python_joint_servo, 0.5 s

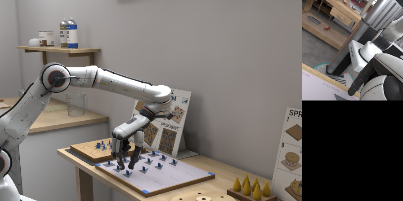R joints 33 33 77 -66 149 112, 432 -287 55, -11 4 -99, -89 44 12, 3, tips 22 49 177, 22 84 179, 9 62 106, -14 58 93, -30 55 84. Torso joints 411. Base. Camera -714 -1311 563, 78 61 -17, 61 -79 -3
arm.servo_j([0.570, 0.580, 1.342, -1.160, 2.605, 1.960])
arm.gripper.move(0.003)
arm.move_thumb(0.022, 0.049, 0.177)
arm.move_index(0.022, 0.084, 0.179)
arm.move_middle(0.009, 0.062, 0.106)
arm.move_ring(-0.014, 0.058, 0.093)
arm.move_little(-0.030, 0.055, 0.084)
torso.move(0.411)
base.move(0.000, 0.000, 0.000)

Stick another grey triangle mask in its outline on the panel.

arm.servo_j([0.571, 0.597, 1.348, -1.100, 2.535, 2.018])
arm.gripper.move(0.000)
arm.move_thumb(0.022, 0.059, 0.177)
arm.move_index(0.024, 0.073, 0.179)
